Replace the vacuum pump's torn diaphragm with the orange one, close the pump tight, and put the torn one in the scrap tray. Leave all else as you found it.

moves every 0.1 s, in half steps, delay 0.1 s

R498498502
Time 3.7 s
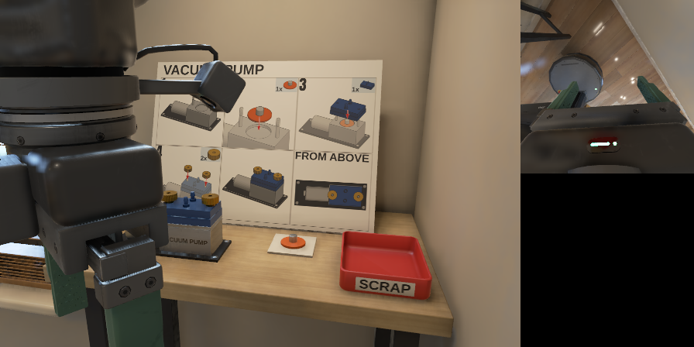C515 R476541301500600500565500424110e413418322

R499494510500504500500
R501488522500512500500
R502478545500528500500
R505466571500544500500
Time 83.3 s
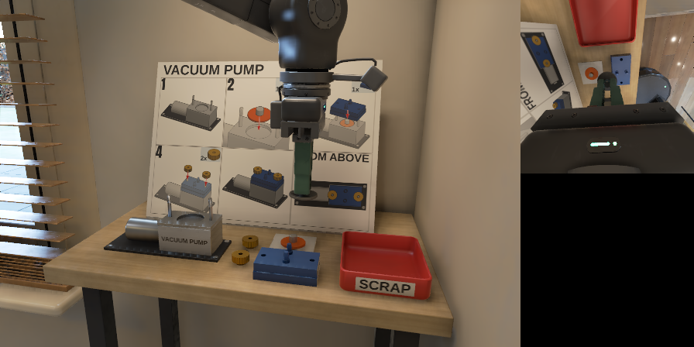C515 R521541380499600500478500403010e440444360

R598522472
R578536478
R546538488
R517532496
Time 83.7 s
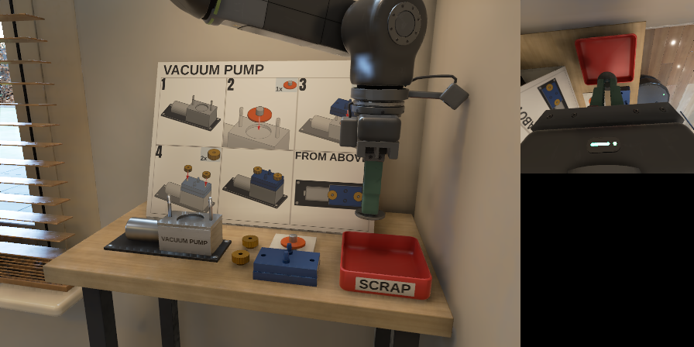C515 R538547375499600500478500403010e451457359

R502518498
hold
hold
hold
hold
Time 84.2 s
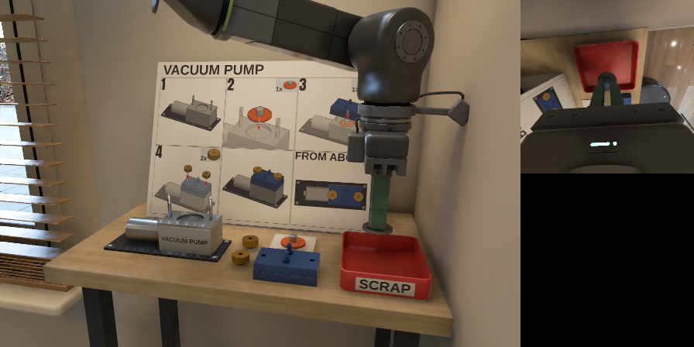C515 R539551375500600500478500403010e453461359

hold
R496496503
hold
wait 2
R498516500
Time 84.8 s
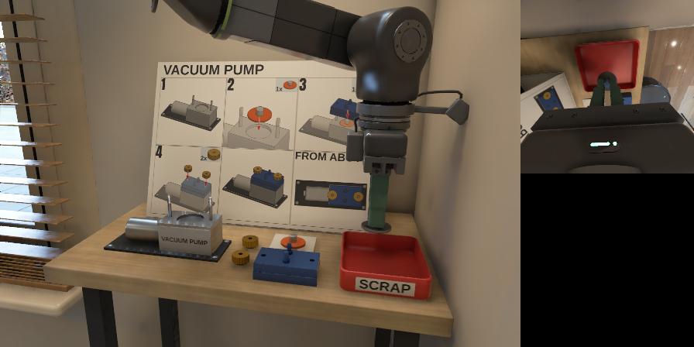C515 R539551375500600500478500403010e453461359

R498536500
R498552500
R498556500
R496546499
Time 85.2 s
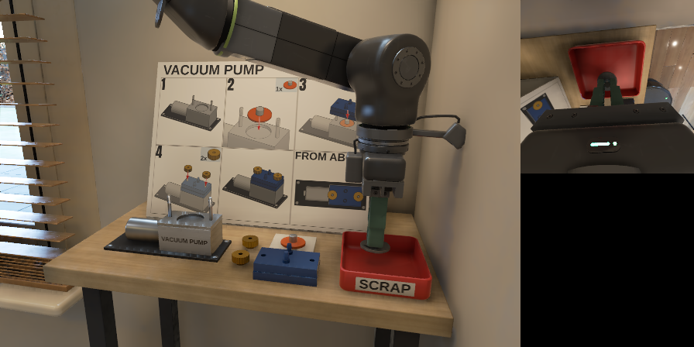C515 R539561375499600500478500403010e456465360

R498528500500500498516
R496512499
hold
hold
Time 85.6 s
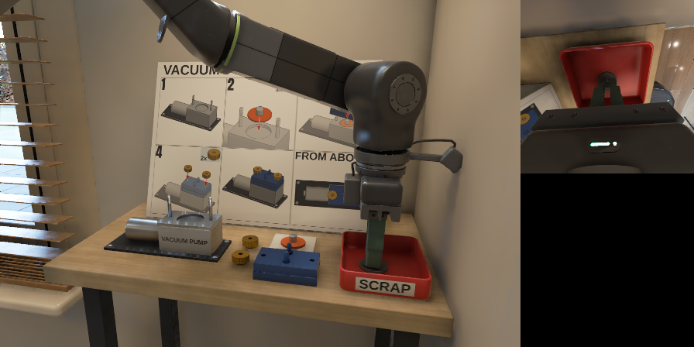C515 R539566375500600500478500403026e456467361

R498498502
hold
hold
R498498500
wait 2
R498484500
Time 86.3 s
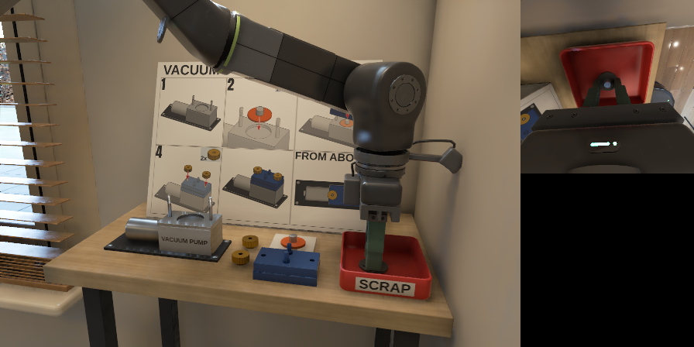C515 R539566375500600500478500403026e456467361

R496470499
R494454503
R485446510500500500504
R469456522
